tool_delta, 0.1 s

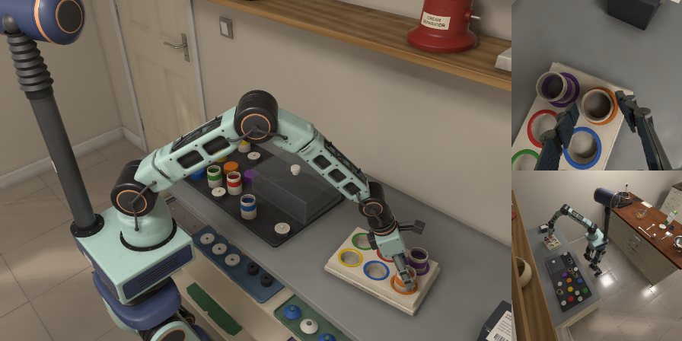R 362 965 835, 42 91 -1, -3 0 -100, 65. Base. Camera 1865, -3 59 81, 100 5 0

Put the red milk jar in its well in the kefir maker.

R513497462500499499500 B500500500
